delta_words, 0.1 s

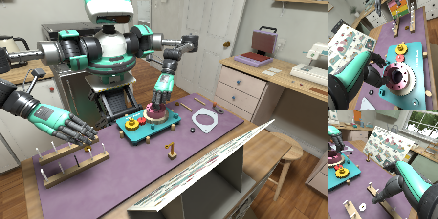R -253 381 412, 36 89 29, 87 -21 -44, 96, tips 15 -12 123, 21 104 125, 4 106 126, -13 106 122, -27 101 104. L -8 419 645, -4 100 -1, 29 2 96, 34, tips 15 -22 124, 24 -71 125, 7 -71 125, -10 -40 66, -21 -39 60. Base. Camera 558, 2 57 82, 100 -4 0

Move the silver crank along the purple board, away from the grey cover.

R right 0t500500501i500502500m500499500l500503498 L right 53 down 2 away 28 tipaway 1 open 1t500500501i500501500m500500500r500500500l500500500 B500500500
